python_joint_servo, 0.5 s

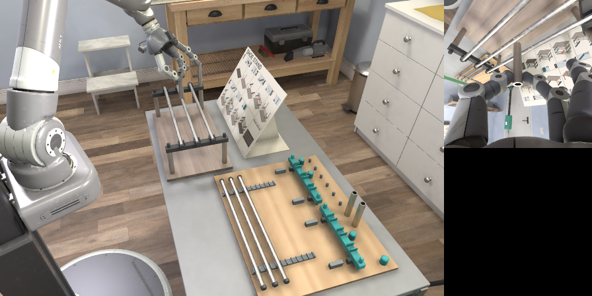R joints -40 31 -4 90 -53 78 0, 597 235 287, 24 -44 -87, 88 48 0, 13, tips 0 -20 175, 30 94 176, 0 16 177, -30 94 176. Torso joints 721. Base. Camera 49 -799 900, 45 62 -64, 81 -59 -1
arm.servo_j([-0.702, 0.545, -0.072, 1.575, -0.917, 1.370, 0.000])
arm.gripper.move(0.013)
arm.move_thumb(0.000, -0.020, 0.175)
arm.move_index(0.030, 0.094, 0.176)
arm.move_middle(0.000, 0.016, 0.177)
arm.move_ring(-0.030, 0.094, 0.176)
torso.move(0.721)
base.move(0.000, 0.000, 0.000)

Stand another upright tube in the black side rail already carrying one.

arm.servo_j([-0.852, 0.715, -0.047, 1.290, -0.952, 1.598, -0.004])
arm.gripper.move(0.000)
arm.move_thumb(0.000, -0.009, 0.171)
arm.move_middle(0.000, -0.002, 0.170)
